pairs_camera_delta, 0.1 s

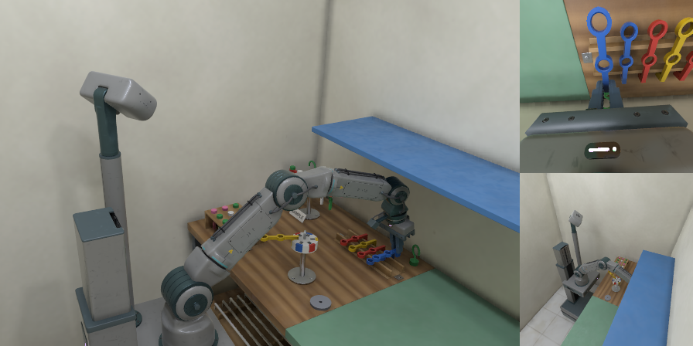R 440 241 1593, 18 84 51, -54 -35 76, 9. Base. Camera 934, 3 -91 -40

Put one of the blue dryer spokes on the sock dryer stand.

position x=-38 y=-3 z=-32 rotation rx=-0.1 ry=-2.7 rz=-0.7 grip=-9 | base forward=+0 left=+0 turn_left=+0.0
